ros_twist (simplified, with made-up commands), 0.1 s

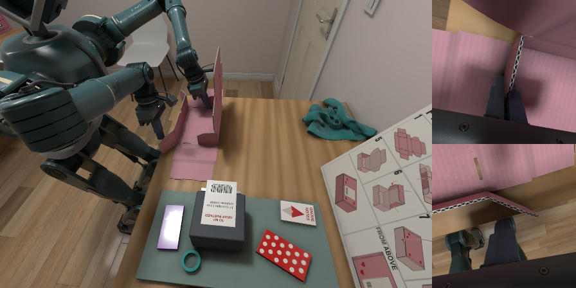R 344 -108 48, 12 -17 -98, -2 -99 17, 0. L 480 109 17, 31 0 -95, 0 -100 0, 3. Base. Camera 589 -575 539, -8 67 -74, 100 10 -2

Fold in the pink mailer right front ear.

right_twist: {linear: {x: 0.063, y: -0.092, z: -0.088}, angular: {x: 0.32, y: -0.31, z: 0.03}}
right_gripper: {position: 0.000}
left_twist: {linear: {x: 0.000, y: 0.000, z: 0.000}, angular: {x: 0.00, y: 0.00, z: 0.00}}
left_gripper: {position: 0.005}
cmd_vel: {linear: {x: 0.000, y: 0.000}, angular: {z: 0.00}}
